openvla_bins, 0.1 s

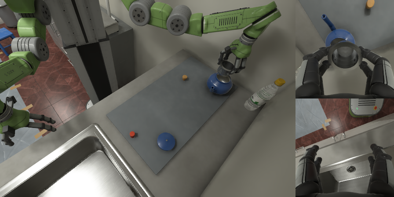R -458 134 564, -5 55 83, 91 -31 27, 126, tips 18 -74 147, 18 74 147, -18 74 147, -18 -74 147. L 406 -160 725, -7 55 83, -31 -81 51, 56, tips 19 39 146, 18 -33 146, -18 -33 146, -18 34 146. Base. Camera 652, 5 -56 -83

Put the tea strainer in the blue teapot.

128 128 128 128 128 128 255 128 128 128 128 128 128 128 128 128 128 128 128 129 131 128 128 128 128 83 128 128 128 128 128 128 128 128 128 128 128 128 128 128 128
